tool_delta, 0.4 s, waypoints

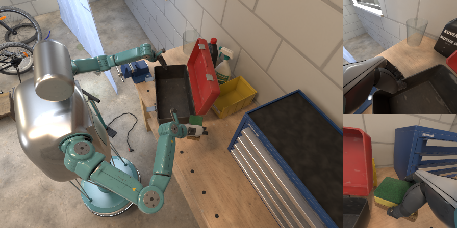R 119 970 552, 13 82 56, 97 -1 -23, 57, tips 15 8 124, 21 79 125, 4 80 125. L -36 1042 1039, 52 82 -22, 9 -31 -95, 0, tips 15 -40 124, 20 -53 125, 4 -56 125. Camera 2027, 0 84 55, 100 0 0

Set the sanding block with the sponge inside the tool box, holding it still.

R608406568521500470485t501520498i500487498m500492498 L500500500500500500500t502483493i500509496m501506497
